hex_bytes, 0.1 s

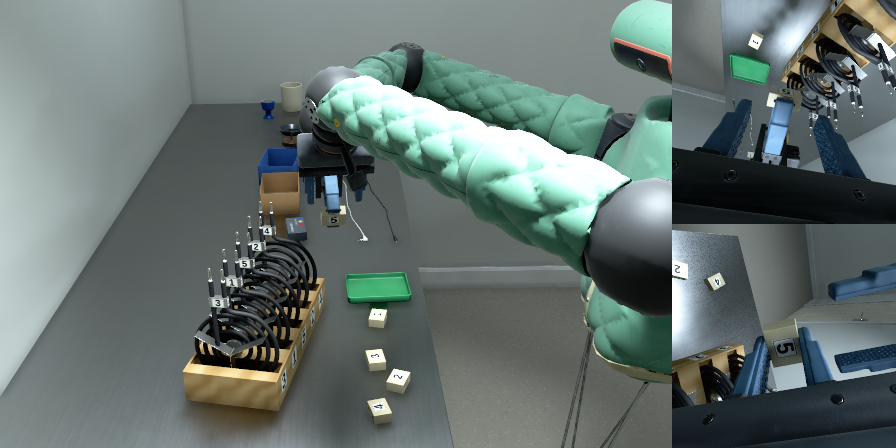R -15 505 1147, 8 50 -86, 4 -87 -50, 29. L -12 457 1112, -4 86 50, -100 0 -9, 64. Camera 795, -1 42 91, 100 2 0

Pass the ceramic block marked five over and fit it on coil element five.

800800800800800800FF88038038288008008006B3
